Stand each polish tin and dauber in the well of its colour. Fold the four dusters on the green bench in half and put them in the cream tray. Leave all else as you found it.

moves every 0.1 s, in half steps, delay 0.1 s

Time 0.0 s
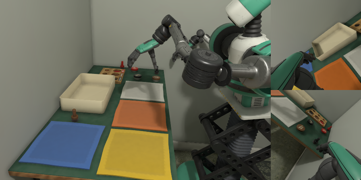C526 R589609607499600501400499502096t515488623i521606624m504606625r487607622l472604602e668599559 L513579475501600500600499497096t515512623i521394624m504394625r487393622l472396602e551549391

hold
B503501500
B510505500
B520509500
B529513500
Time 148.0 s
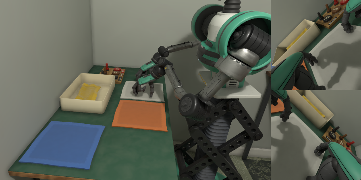C526 R522633558500600500400500491070t515504624i524589625m506589625r490540566l478539560e624565587 L519632510500600500597500475069t515495625i524411626m506411625r490460566l479461560e562599421

R500504500 L500504500
hold
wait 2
R500500500 L500500500
R500502500 L500504500
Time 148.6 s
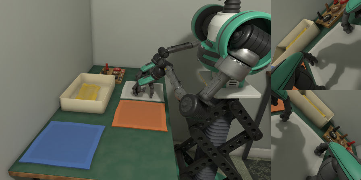C526 R522633558500600500400500491070t515504624i524589625m506589625r490540566l478539560e624565587 L519633510500600500597500475069t515495625i524411626m506411625r490460566l479461560e562599421

R500506500 L500506500
R500506500 L500508500
R500506498 L500506500
R500506498 L500506500
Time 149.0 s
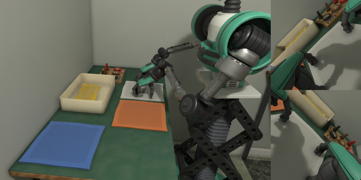C526 R522634558500600500400500491070t515504624i524589625m506589625r490540566l478539560e624566587 L519634510500600500597500475069t515495625i524411626m506411625r490460566l479461560e563599421

R502506500 L500508500
L500508500
Rm500501501 L500508500
Rm500501501
R500506500t501500501 L500508498
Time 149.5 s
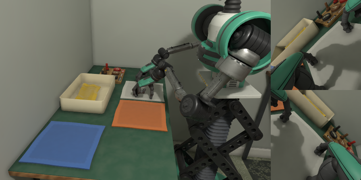C526 R522634558499600500400499491070t515504625i524589625m506589625r490540566l478539560e624566587 L519635510500600500597500475070t515495624i524411626m506411625r490460566l479461560e563600421

Ri500501501
R500506500500500498500t501504500i500498500m500499500 Lt500499500m500501500
Rt501510500i500495500m500496500r500500498l500500499 L500506500t501492500i499503500m500504500r500500499l500500499
Rt501517499i500492500m500493499r500500497l501500497 Lt501485500i499506500m500507500r500500497l500500497
Rt501519499i500491500m500492499r500500497 Lt501481499i499508500m500510499l501500497
Rt501518498i500490500m500491499r500500497l501501497 Lt501482499i500509500m500509499r500500497
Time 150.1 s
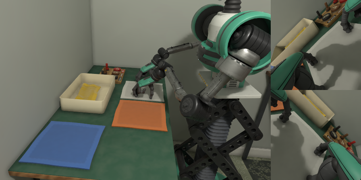C526 R522634558500600500400500491060t515511624i524585625m506586625r490540564l479539558e624566587 L519635510500600500597500475063t515491625i523413626m506413625r490460564l479461558e563600421

Ri500491500m500492500r500500497 L498508498t501483498i500509499m500509499r500500497l501499498
Rt501507499i500492499m500493500r500500497l500500498 Lt501487498i500510499m500508499l500500498
Rt500502500r500500497l500500498 L498506498t501492499m500506500r500500497l500500498
Rr500500499 Lt500495500i500506500m500503501r500500499
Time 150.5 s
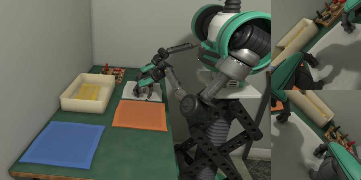C526 R522634558499600500400499491041t516523623i524579625m506578625r490540561l479540555e624566587 L519635510500600501597500475041t515478624i524420625m506424624r491460561l479460555e563600421

Rt500497501i500498500m500499500r500500502l500500502 L500506498t500501500i500503500m500499501r500500502l500500502
Rt500493501i500501501m500501501r500500504l500500502 Lt500506501i499500500m500496501r499499504l500500502
Rt500492501l500499505 Lt500508501i500499500m500495501r499500503l500499504
Rt500491501i500502501m500502501r500500502 Lt500509501m500495501r500500502l500500503
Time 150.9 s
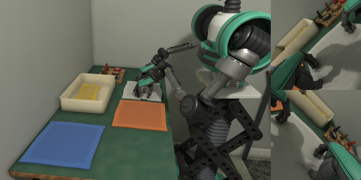C526 R522634558499600500400499491042t515521624i524578625m506578625r490540563l479540556e624566587 L519635510500600501597500475041t515478624i524421625m506424625r490460563l479460556e563600421

R504508503t500491500i500502500r500500502 Lt500510501m500495501r500500502
Rt500492500r500500502 Lt499511500r500500502
Rt500493500r500500502 Lt499511500m500495500l500501501
R502506502t499494500i500502500m500502500 L500508498t499511500i499500500m500495500
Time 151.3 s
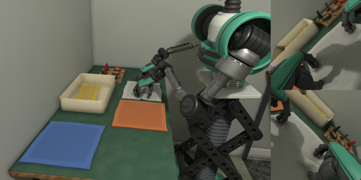C526 R522634558499600500400499491049t515515624i524578625m507579625r490540565l479539559e624566587 L519635510500600501597500475046t515482624i524421625m506422625r490460565l479461559e563600421

Lt500509500m500495501
Rt500502500i500499500m500499500 Lt500499500i500501500m500500501
Rt501511500i499495500m500495500r500500498l500500499 Lt501491500i500504500m500504500r500499499l501499499
Rt501517498i499492499m500492499r500500497l501500497 Lt501484498i499507499m500507499r500500497l501500497
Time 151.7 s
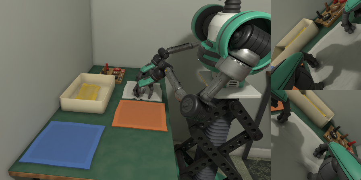C526 R522634558499600500400499491049t515515624i524578625m507579625r490540566l478539559e624566587 L519635510500600501597500475049t515485624i524421625m506421625r490460565l479461559e563600421

Rt501519497i499491499m499491498r500500497 Lt501481497i499509499m500508498l501500497
Rt501516497i499490499m499491498r500500497l501501497 Lt501483497i499509499m500508498r500500497l501500497
R504506503t500508499r500500497 Lt501489498i499509499m500506499r500500497l501499497
Rt500506499i499491499m500495500r500500497l500500498 Lt501493499i499510499m500506500r500500497
